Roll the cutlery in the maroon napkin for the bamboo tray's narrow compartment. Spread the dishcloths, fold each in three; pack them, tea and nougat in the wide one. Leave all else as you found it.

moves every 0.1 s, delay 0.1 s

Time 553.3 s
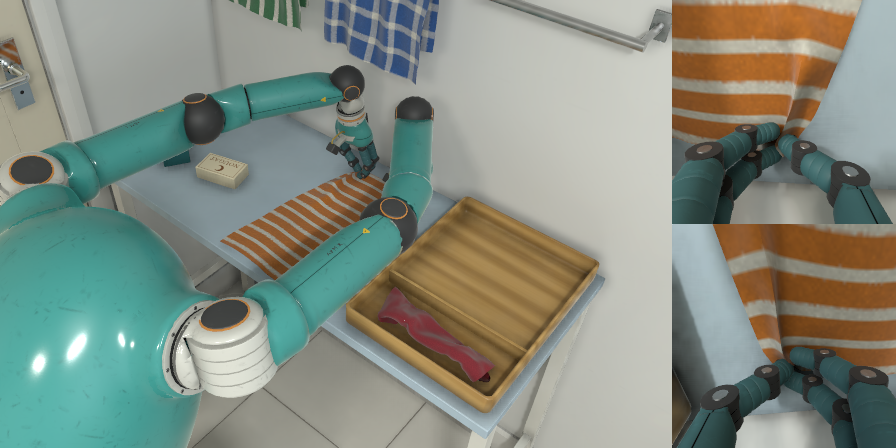C543 R538736529507599514424496565000t500499645i512513645m488505647e520682447 L512736554513599510424503565000t500504646i512488646m488491648e435681519

L502504499
R498504502 L502504499
L502504498
R498503502 L503504498
hold
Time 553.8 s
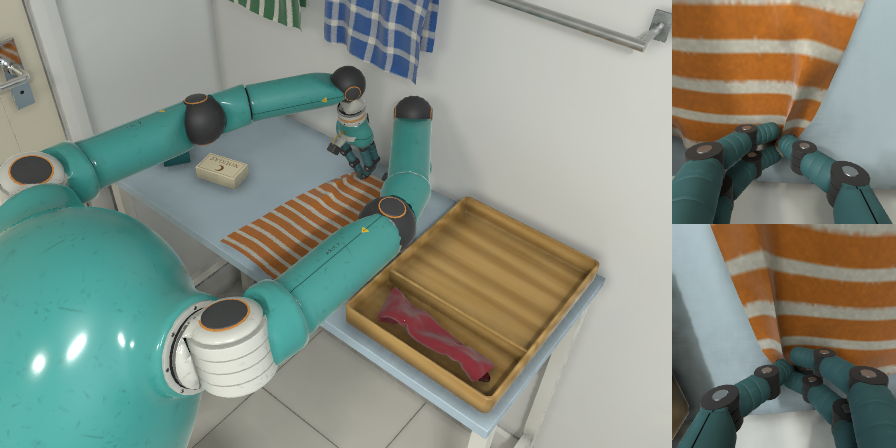C543 R538736530508599514424496565000t500499645i512513645m488505647e519682448 L512736553513599510424503565000t500504646i512488646m488491648e436681519

R499504502 L502504499499500500500
hold
hold
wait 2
R499500501t500511495i500494499m500490496 L501500500t500487493i500507497m500512495
R499495500t500512494i500494498m500489495 L501496500t500486493i500508497m500513495
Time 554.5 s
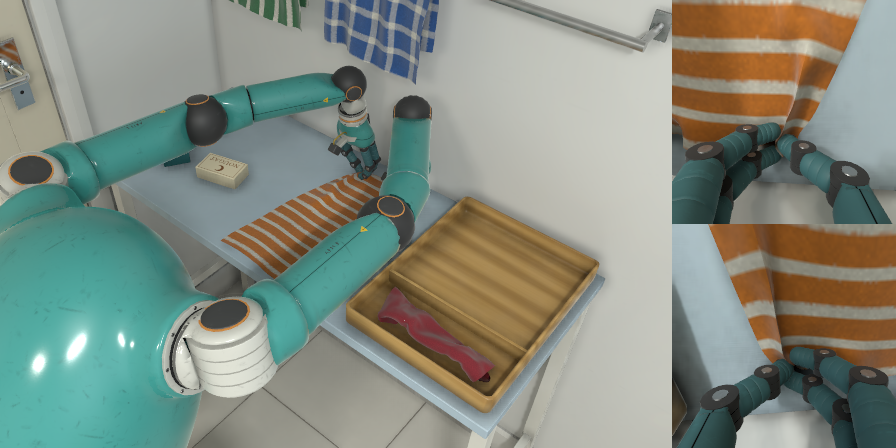C543 R538736530507599514424496565000t500499645i512513645m488505647e519682448 L512736553513599510424504565000t500503646i512489646m488491648e437681518

R500490499 L499491500t500486492m500513494
R500487498t500508496i500496499m500492497 L497487499t500490495i500505498m500510496
R499485496t500505498i500499500m500495498 L496485498t500493497i500502499m500508497
R498484495 L496484497
R497484494 L494484496
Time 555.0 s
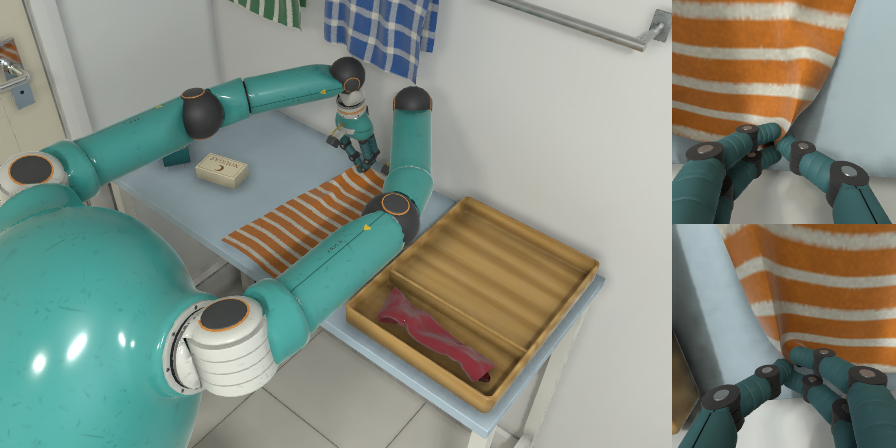C543 R537729529508599514424497565000t500500645i512513646m488505647e520679447 L511730552513599510424504565000t500503646i512489646m488491648e435679520

R497486493 L494486496
R498491496t500505497 L496491498
hold
hold
hold
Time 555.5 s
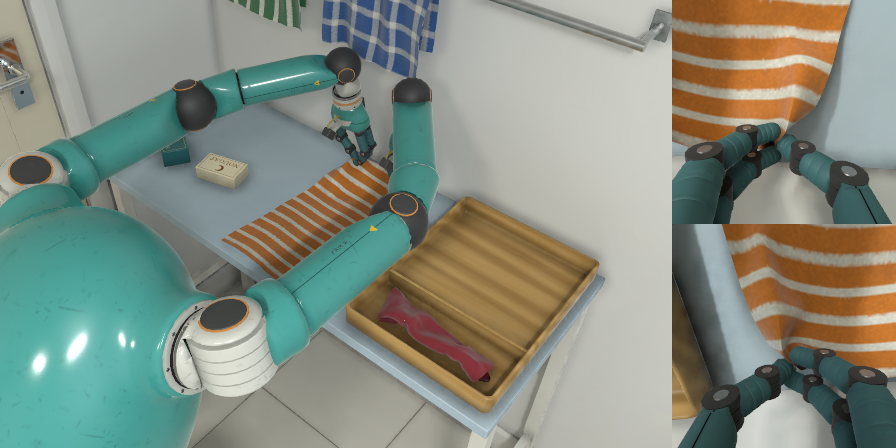C543 R536724527508599514424496565000t500500645i512513646m488506647e523677444 L509725551513599510424504565000t500503646i512489646m488491648e431676523

hold
hold
hold
hold
hold
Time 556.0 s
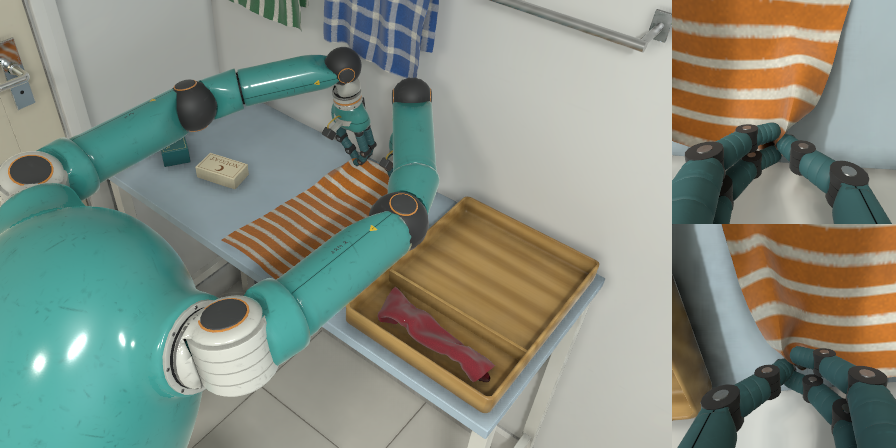C543 R536724527507599514424496565000t500500645i512513646m488506647e523677444 L509725551513599509424504565000t500503646i512489646m488491648e431676523

hold
hold
hold
hold
hold
hold
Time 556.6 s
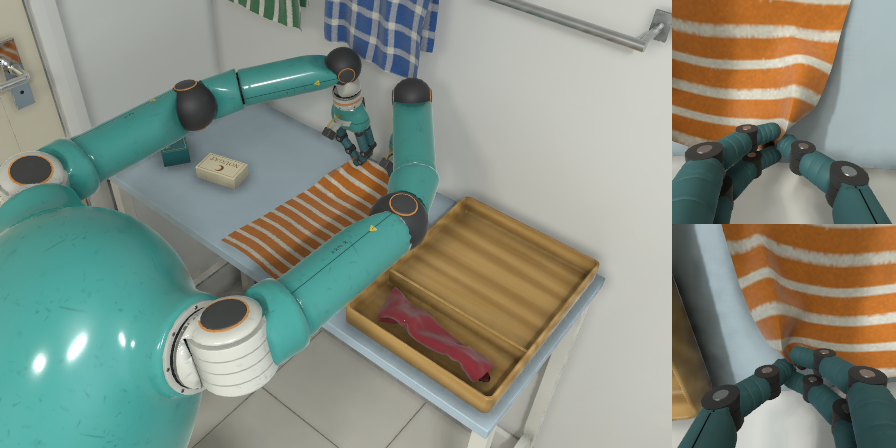C543 R536724527507599514424496565000t500500645i512513646m488506647e523677444 L509725551513599509424504565000t500503646i512489646m488491648e431676523

R500499499 L499499500
R499498498500500499500 L498498499501500500500
R498497497 L497497498
R498497497500500499500 L496496498501500500500
R498496497501500499500 L496496498501500500500
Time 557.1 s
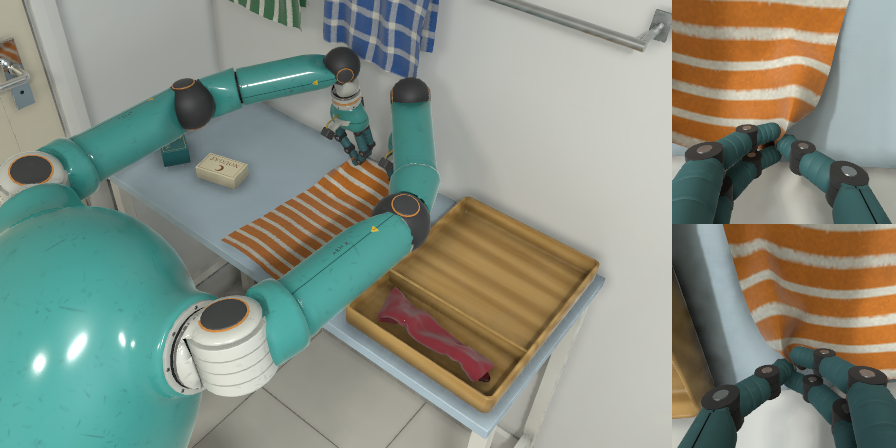C543 R536724526508599514424497565000t500500645i512513646m488506647e524677443 L509724551513599510424503565000t500503646i512489646m488491648e430676524

R498496497501500499500 L496496499502500500500
R498496497500500499500 L497496498
R498496497500500499500 L497496498501500500500
R498496496 L496496498501500499500
R498497496501500499500 L496496498
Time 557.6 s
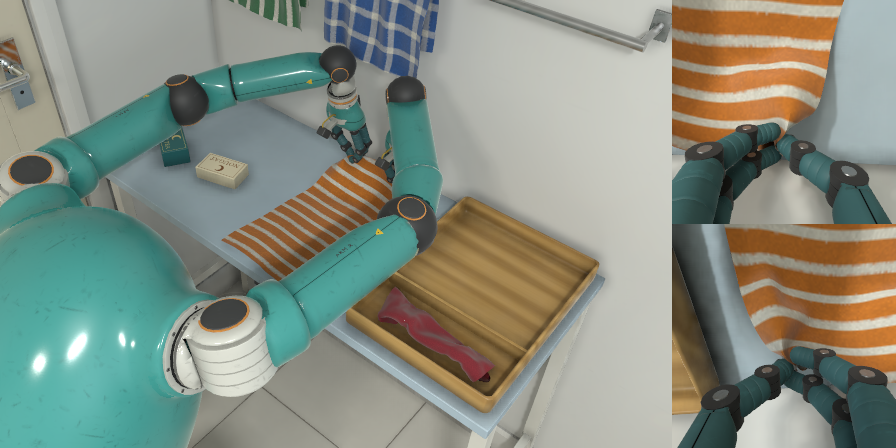C543 R535721524511598515424498565000t500500645i512513646m488506647e527676440 L506722550513598514424501565000t500503646i512489646m488491648e426675527

R498497496 L496497498
R498496496501500499500 L497497497501500499500
R498496496 L497497497
R498497496 L496496497
R498497496500500499500 L496497498501500500500
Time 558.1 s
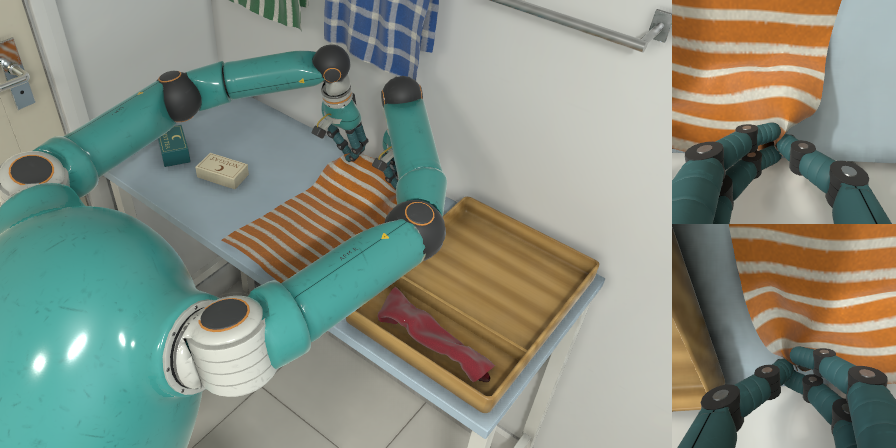C543 R534719522512598517424498565000t500500645i512513646m488506647e529675438 L505720548515598515424502565000t500503646i512489646m488491648e423675529

R498497496501500499500 L496497498501500499500
R499497496 L496497497
R498497496501500499500 L496497497501500499500
R497497496 L496498497
R498497495 L496497497
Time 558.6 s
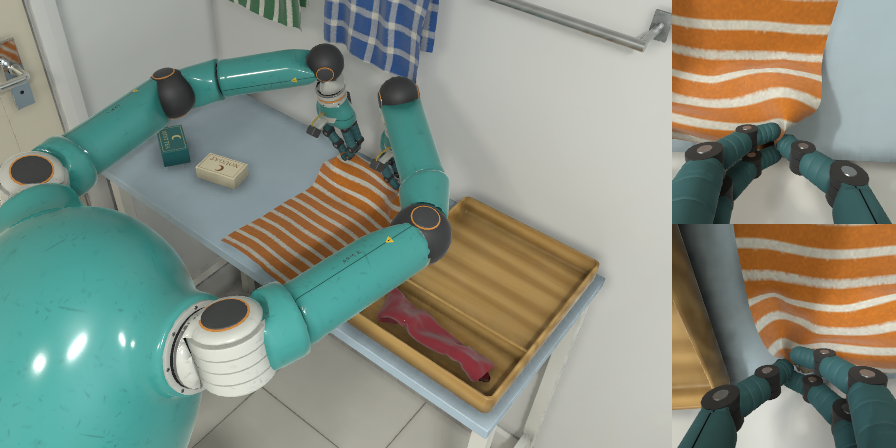C543 R533718520514597518424499565000t500500645i512513646m488505647e531675435 L502718547516597517424502565000t500503646i512489646m488491648e420675531

R498497495501500500500 L496497497
R498498496501500499500 L496497497501500499500
R498498496 L496498497
R498497495501500499500 L496498497501500499500
R498497495 L496497497
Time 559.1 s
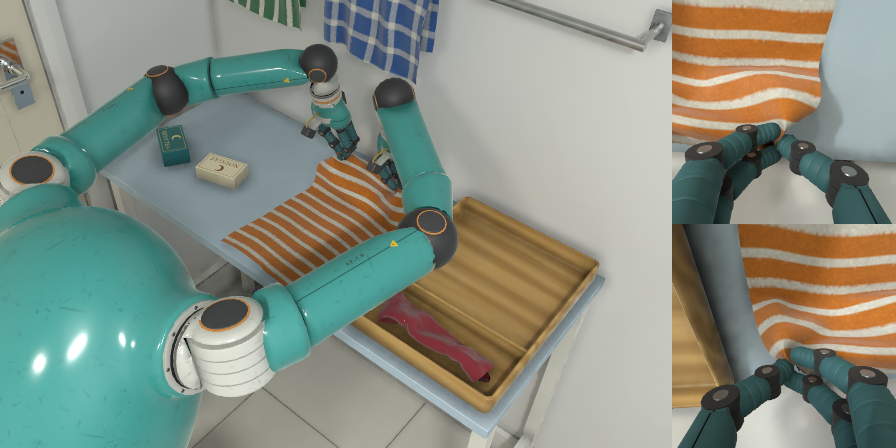C543 R531716518515597520424499565000t500500645i512514646m488505647e533675433 L500717545518597518424502565000t500503646i512489646m488491648e417675533

R497498495 L496497497501500500500
R497499496501500500500 L496498497501500499500
R497498496501500499500 L495498497
R497498495 L495498497
R497498495501500499500 L496498497501500500500
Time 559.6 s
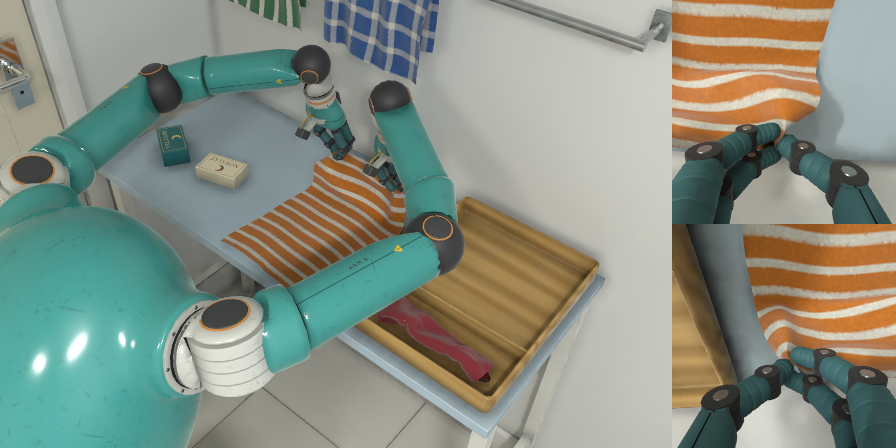C543 R530715515516596522424499565000t500500645i512514646m488505647e535674430 L498715544519596520424502565000t500503646i512489646m488491648e414674535

R498498495 L496499496501500499500
R498498495 L496499496501500499500
R497498496501500499500 L495498497
R497499496 L495499497501500500500
R498499495 L496499497501500499500
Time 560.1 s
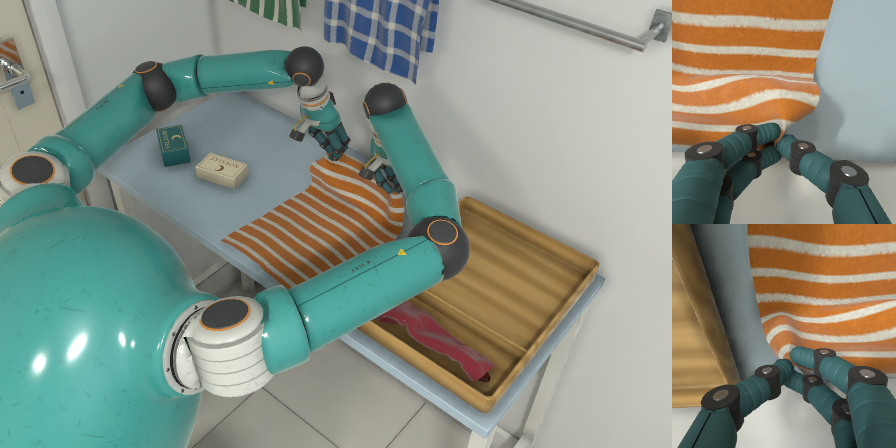C543 R529714512518596523424499564000t500500645i512514646m488505647e536674427 L496714542520596521424501565000t500503646i512489646m488491648e411674536

R498499495501501499500 L496499497
R498499495 L496499496
R497499495 L495499496501500499500
R497499495501500499500t500505498m500494498 L495499497
R497499495t500506497i500498499m500493497 L496499497
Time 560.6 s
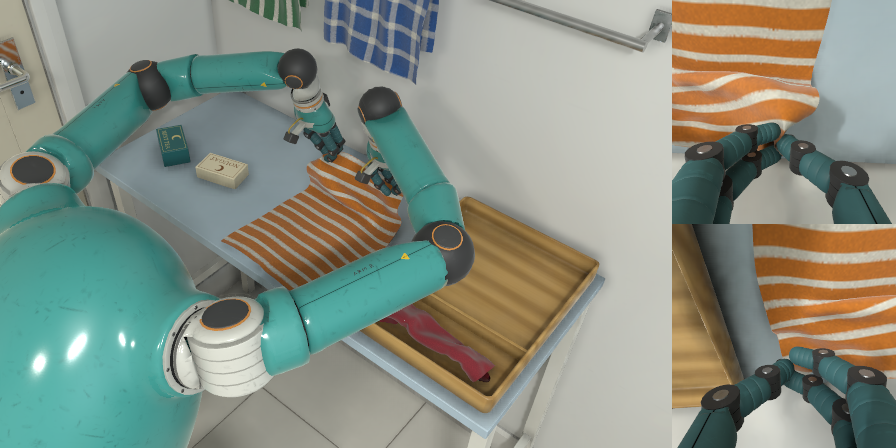C543 R527713510519595524424499565000t500500645i512512645m488506647e538674425 L493714540522595523424501565000t500503646i512489646m488491648e408674537

Rt500507496i500497499m500492496
Rt500504496i500496499m500491496
Rt500505495i500496498m500490495
Rt500507495i500495498m500489495
hold
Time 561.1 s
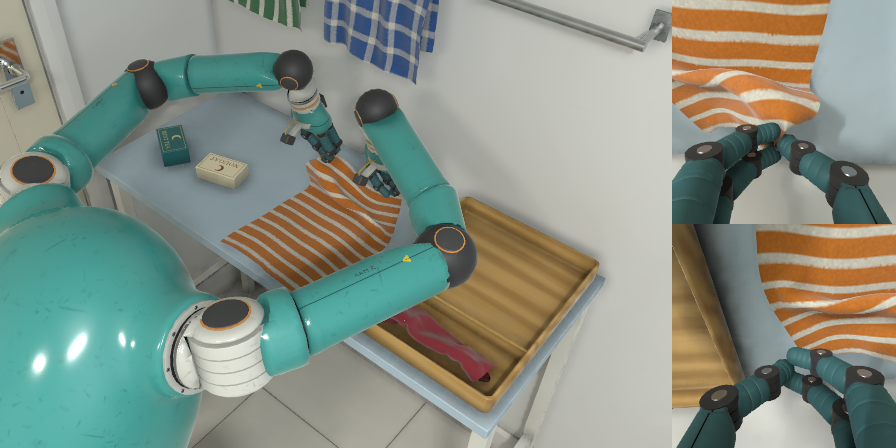C543 R527713508520595525424499565000t500500643i512509644m488504646e538674424 L492714539522595523424502565000t500503646i512489646m488491648e407674538

R500501502t500506496i500498499m500491496
R501504507499500501500t500495500i500505501m500502499 L500501501
R502508513498499502500t500478503i500516503m500518501 L500503502
R502511518497499503500t500471503i500521503m500522501 L499504502
R501513522496500503500t500474502m500524501 L499504502
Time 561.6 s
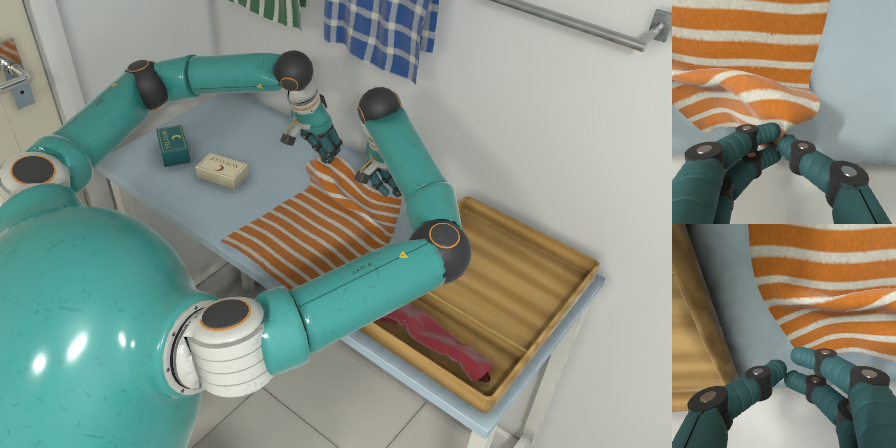C543 R527716512518596523424499565010t500488645i512518646m488512646e537675426 L492714540522595523424502565000t500503646i512489646m488491648e407674538

R500513523496500503500i500510500 L499504503
R499514523497500503500 L499504503
R498514522497500503500 L499504502499500501500
R497514522496500503500 L499504502
R495514522496500503500 L498504502
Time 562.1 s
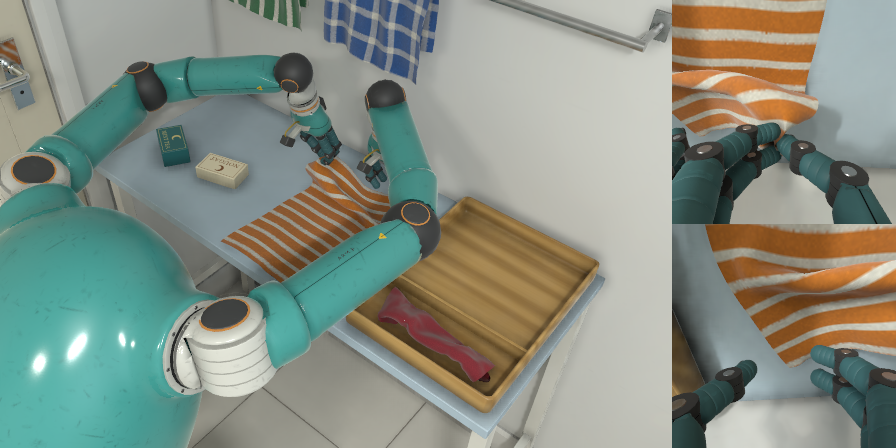C543 R527723525511598515424499565046t500468646i512531647m488531647e527677440 L492717541521595522424501565000t500503646i512489646m488491648e407675538

R494514521497500503500 L498504503
R494513519498500502500 L499504502499500500500
R495511516498500501500 L500503501
R496508512498500501500 L500502501
R497506508499500501500
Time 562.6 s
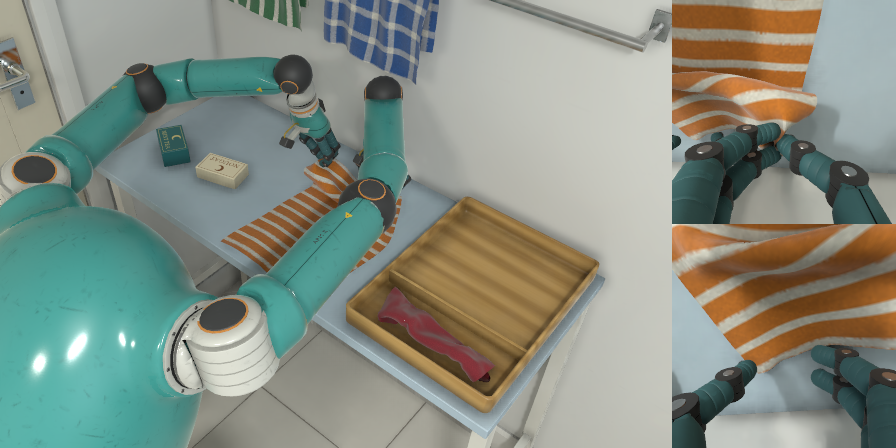C543 R523730535507599509424499565047t500468646i512531646m488531647e511678454 L491719542521595522424502565000t500503646i512489646m488491648e406677538

hold
L500500500
R500500500
hold
hold
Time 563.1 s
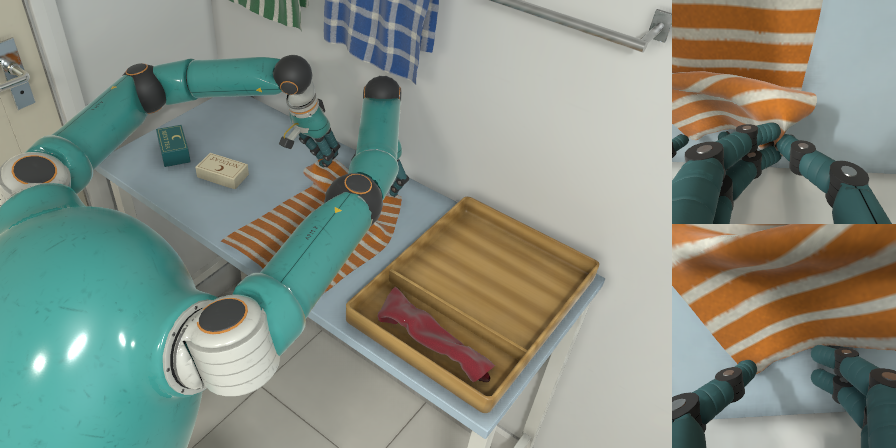C543 R523732536506599509424499564047t500468646i512531646m488531647e506678457 L491719542521595522424502565000t500503646i512489646m488491648e406677538

R500500500500498500500
R500500499499497500500
R500500498499495500500 L499501500
R499500498499494500500 L499501501500500501500
R499500497499493500500
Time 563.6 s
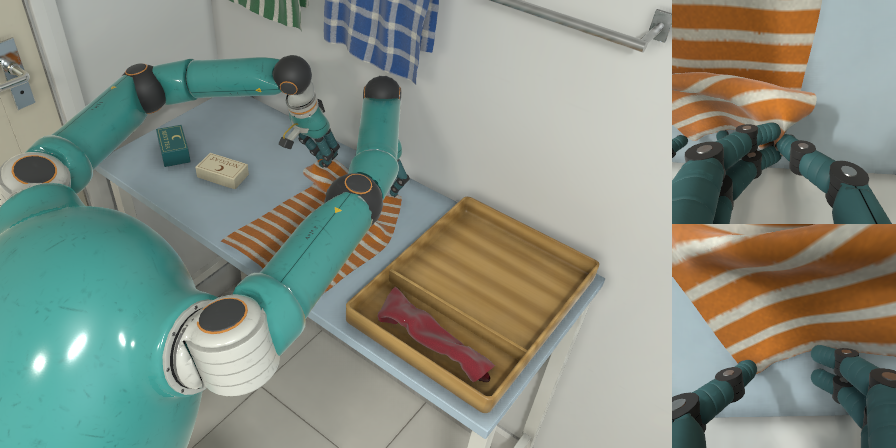C543 R523732536506600508420500560047t500468646i512531646m488531647e506678457 L491719542521595522424502565000t500503646i512489646m488491648e406677538

R499500497499493500500 L500500500
R500501498499493500500 L499500500
R499501499499493500500
R499501499499493500500 L499501501
R500501498499493500500
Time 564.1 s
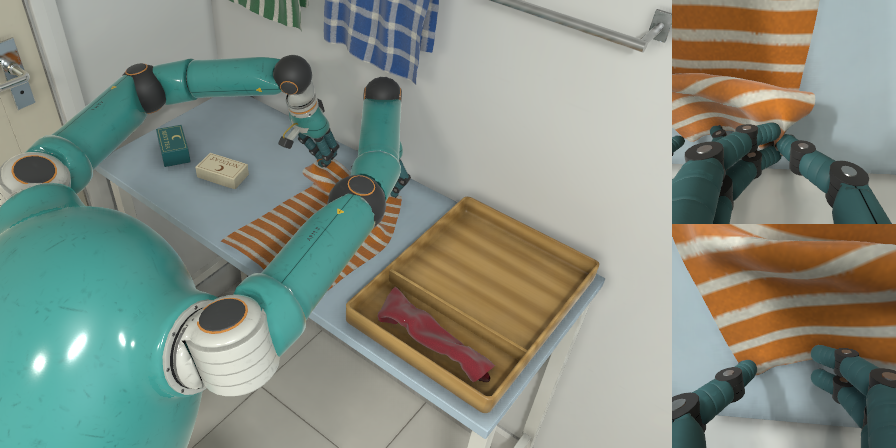C543 R522732534505600507413501549047t500468646i512531646m488531647e508678456 L490719542520596522424501565000t500503646i512489646m488491648e406677538

R500501498500493500500
R500501499500493500500 L499500500
R500502499499494500500
R499502499499494499500 L499501501
R499502500499493499500 L499501501
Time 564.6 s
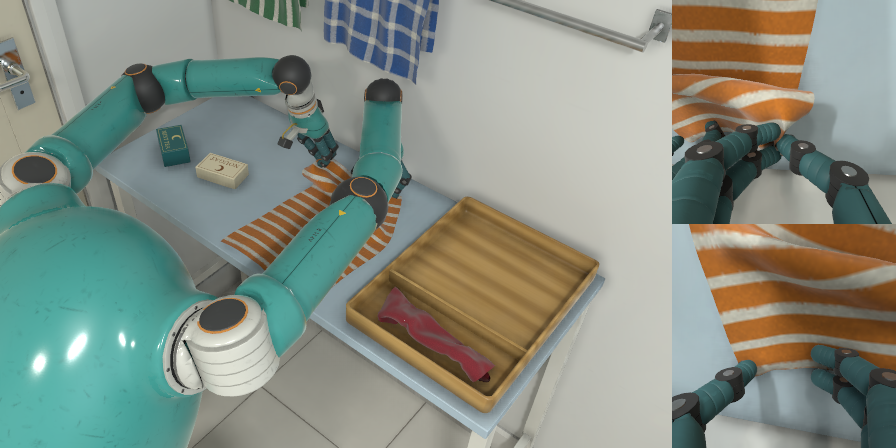C543 R522733534504600506407502537047t500468646i512531646m488531647e508679456 L490719543520596522424501565000t500503646i512489646m488491648e405677539

R501503500499493500500
R500504500499494500500
R500505500500496500500 L499500501
R500507500500498500500
R500507500
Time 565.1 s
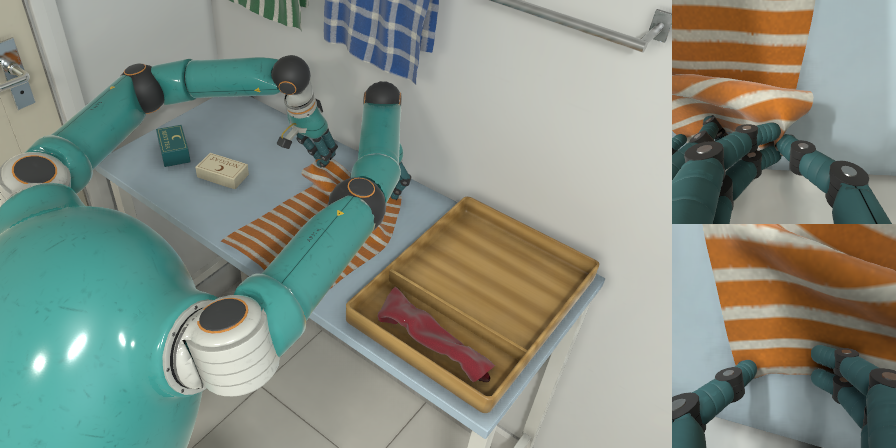C543 R522735534504600506404503527047t500468646i512531646m488531647e508680456 L489720543520596522424501565000t500503646i512489646m488491648e405677539

R500505500
L500501500
Ri500501501
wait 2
Rt500505500i500497501m500496500
R500503500t500506500i500496501m500495500
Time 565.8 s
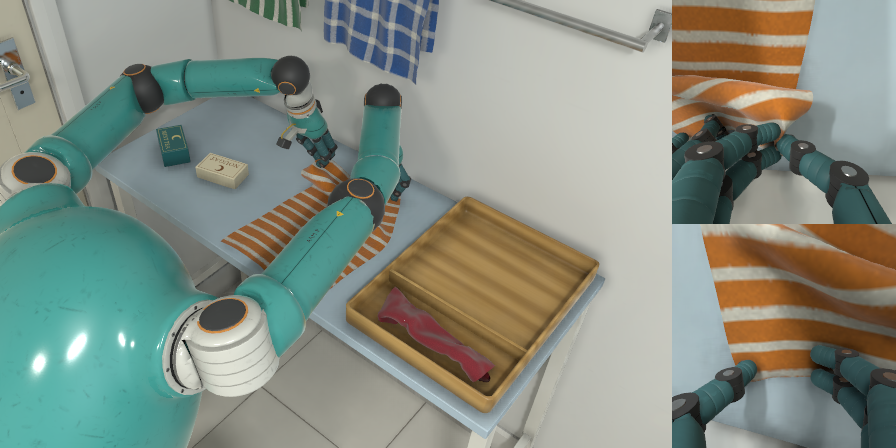C543 R522736534504600506404502527046t500468646i512531646m488531647e507680456 L489720543520596522424501565000t500503646i512489646m488491648e405677539

Rt500506500m500495500
R500504500t500506500i500496501m500495500
Rt500506500i500496501m500495500
Rt500506500i500496501m500495500
R501504499t500506500i500495500m500495500
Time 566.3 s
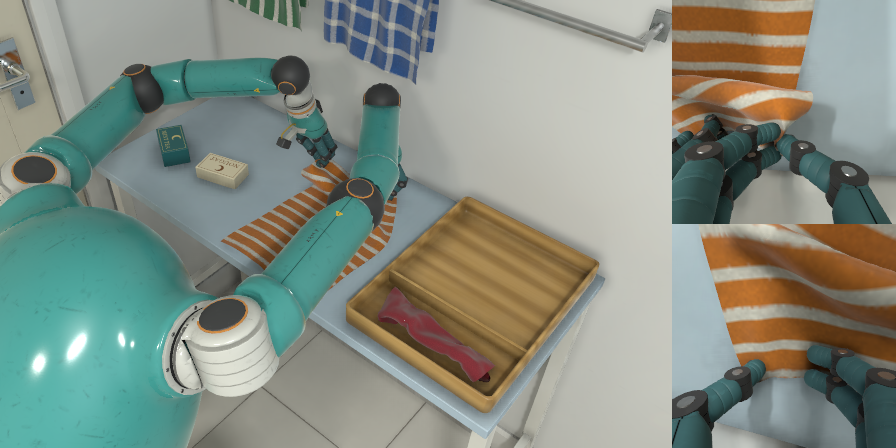C543 R521735534503600506404502527033t500476646i512527646m488524647e507680457 L489720543520596522424501565000t500503646i512489646m488491648e405677539

Rt500506500i500495500m500495500
R501504500t500506500i500495500m500495500
Rt500506500m500495500
R500503500t500506500i500496501m500495500
Rt500506500i500496501m500495500
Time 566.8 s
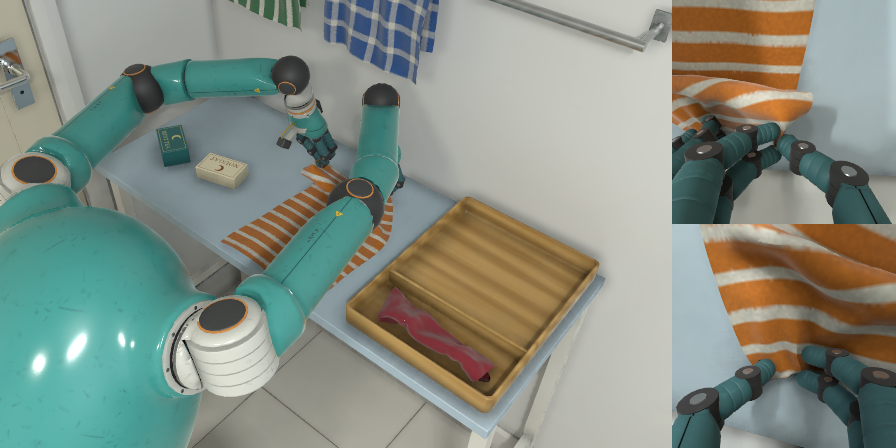C543 R521736534504600506404502527018t500485646i512523646m488517647e507680457 L489720543520596522424501565000t500503646i512489646m488491648e405677539

R500504500t500506499i500496500m500495500
Rt500506499i500495500m500495500
R501504500t500506500i500495500m500495500
Rt500505500m500495500
R500503500t500505500i500496501m500495500
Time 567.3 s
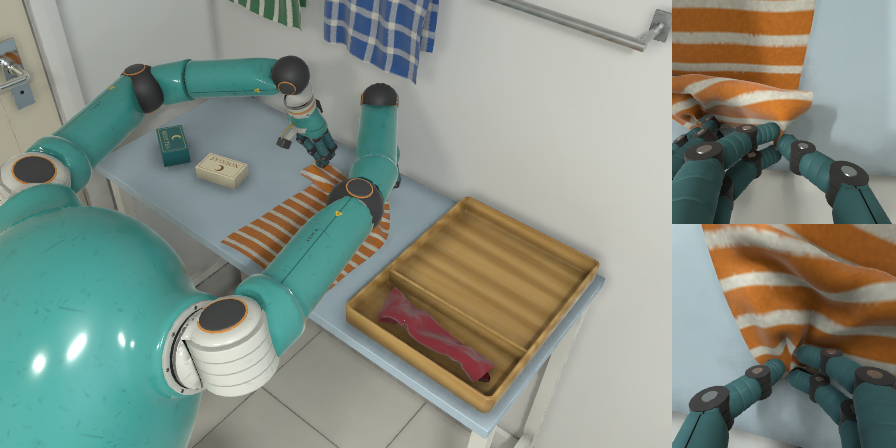C543 R520736534504600506404502527005t500493646i512518646m488510647e507680457 L489720543520596522424501565000t500503646i512489646m488491648e405677539

Rt500505499i500496500m500494499
R500504500i500495500m500494499
Rt500502499i500495500m500493499
Ri500498500m500493499
R501504499t500505498m500496498
